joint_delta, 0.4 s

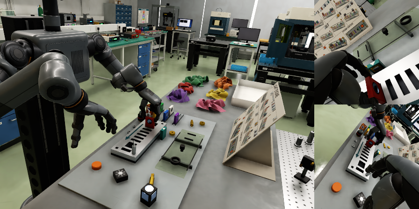R joints 22 57 2 115 99 -99 -41, 484 -265 185, -1 -1 -100, 11 99 -1, 96, tips 17 -13 122, 29 106 123, 6 107 125, -18 107 121. L joints 23 35 -43 129 7 -102 66, 495 111 87, 1 2 -100, -98 -18 -1, 24, tips 17 -19 123, 26 -72 125, 6 -45 64, -14 -43 56. Torso joints 655. Base. Camera 888 -692 545, -38 83 -40, 89 44 7

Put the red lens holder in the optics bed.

Rt500500500i500500500m500500500r500500500 L496501494496493508503485t504481496i499518495m500501501r500500500 B500500500
